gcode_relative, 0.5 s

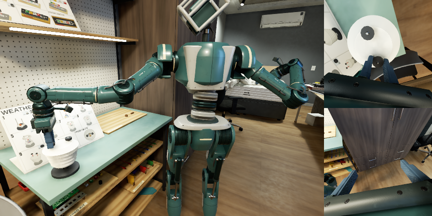R 265 -489 342, 70 48 -53, 66 -72 22, 110. L -252 688 154, 0 0 -100, -94 -35 0, 26. Base. Camera -868 270 504, 95 -5 -31, -5 -100 1

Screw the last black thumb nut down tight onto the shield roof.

T2 G91 G1 X0.0 Y0.0 Z0.0 A0.0 B0.0 C14.2 S41.1
